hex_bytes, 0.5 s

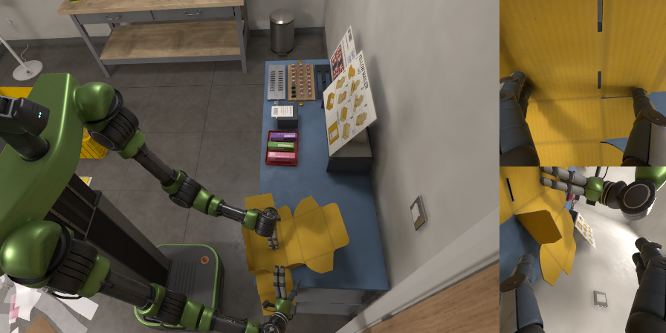R 40 1226 306, 23 -3 97, -44 -90 8, 126, tips 0 -83 142, 12 81 142, -12 81 143. L -8 1342 540, 12 99 0, 5 -1 100, 126, tips 0 84 141, 12 -86 140, -12 -83 142. Base. Camera 2155, -7 83 55, 100 9 0

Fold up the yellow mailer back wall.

7B97219478258587F20008008008008008008008008008008C38487A37CE80F5ED06480073A84280087182D80089283D800800800
